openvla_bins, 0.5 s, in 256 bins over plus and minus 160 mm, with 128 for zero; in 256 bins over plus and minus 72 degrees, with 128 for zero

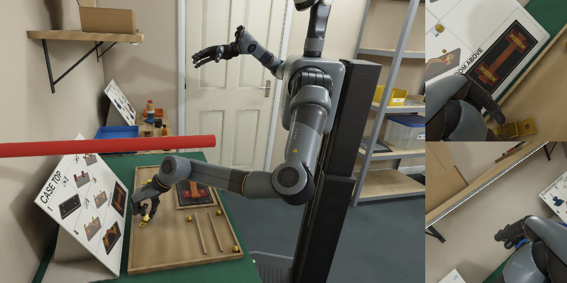R -29 -351 1131, -52 64 -56, -82 -21 53, 96, tips 17 -13 122, 29 106 124, 6 107 125, -18 107 121. L -227 247 899, -4 92 38, 100 5 -3, 5, tips 17 -31 123, 25 -60 124, 6 -44 75, -13 -41 66. Base. Camera 1440, 5 -92 -38

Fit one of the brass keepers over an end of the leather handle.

128 128 128 128 128 128 255 128 128 128 128 128 128 128 128 128 128 128 128 127 133 130 128 128 128 11 127 131 130 128 123 129 128 128 129 128 128 129 128 128 128
